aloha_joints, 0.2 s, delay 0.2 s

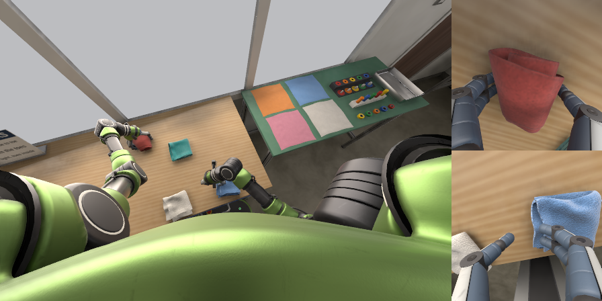R joints -44 -19 121 33 -72 130, 263 45 868, -1 7 -100, 3 -100 -7, 40, tips 0 -29 145, 12 28 146, -12 29 146. L joints 35 29 56 40 -89 82, 567 479 817, 0 0 -100, 50 -87 0, 92, tips 0 56 146, 12 -53 147, -12 -53 147. Torso joints 680. Base. Head -5 66. Camera 92 -3 1663, 40 -4 -91, -9 -100 0
[0.615, 0.501, 0.977, 0.692, -1.556, 1.438, 0.73, 0.000, 0.056, 0.146, 0.012, -0.053, 0.147, -0.012, -0.053, 0.147, -0.770, -0.332, 2.103, 0.573, -1.249, 2.274, 0.32, 0.000, -0.029, 0.145, 0.012, 0.028, 0.146, -0.012, 0.029, 0.146, 0.680, 0.000, 0.000, 0.000, -0.087, 1.150]

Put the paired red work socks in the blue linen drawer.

[0.618, 0.490, 0.994, 0.692, -1.563, 1.441, 0.47, 0.000, 0.040, 0.145, 0.012, -0.034, 0.147, -0.012, -0.034, 0.147, -0.770, -0.331, 2.103, 0.573, -1.249, 2.274, 0.32, 0.000, -0.029, 0.145, 0.012, 0.029, 0.146, -0.012, 0.029, 0.146, 0.680, 0.000, 0.000, 0.000, -0.086, 1.150]
